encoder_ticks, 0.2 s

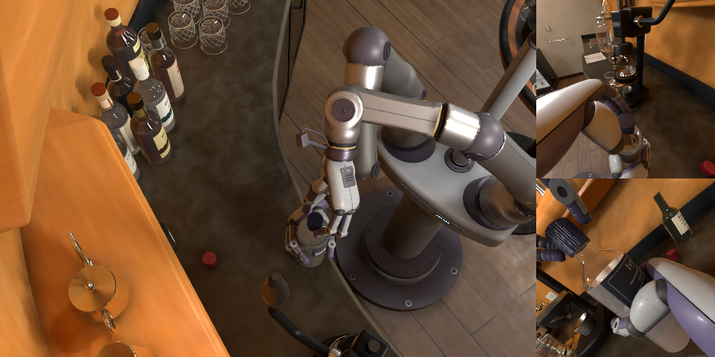R joints -20 26 137 6 -58 62, 550 -72 1029, 54 82 -18, 83 -55 0, 40, tips 16 13 136, 24 73 137, 6 67 137, -14 76 133. L joints -58 51 54 -57 97 139, 527 -101 1169, 48 -14 -87, -28 -96 0, 42, tips 16 -22 136, 25 -80 138, 5 -80 138, -11 -30 88. Camera 858 116 2199, -29 -31 -90, -71 71 -2
1820,2343,3603,2112,1385,2758,40,16,13,136,24,73,137,6,67,137,-14,76,133,1393,2632,2668,1405,3157,3633,42,16,-22,136,25,-80,138,5,-80,138,-11,-30,88

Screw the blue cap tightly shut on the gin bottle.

1821,2343,3602,2110,1388,2759,25,17,41,132,24,58,134,5,58,133,-15,71,131,1393,2656,2626,1404,3192,3634,42,16,-22,136,25,-79,138,5,-80,138,-11,-31,87
